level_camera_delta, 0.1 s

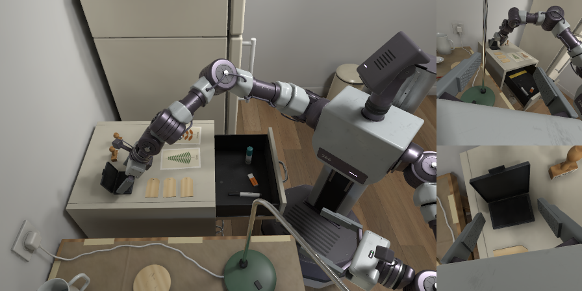R -322 822 575, -57 82 -1, -2 0 100, 104. L 228 627 287, -80 9 60, 60 3 80, 104. Camera 1664, 0 75 66, 100 0 0

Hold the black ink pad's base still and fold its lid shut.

R488517500500500500500 L500500500
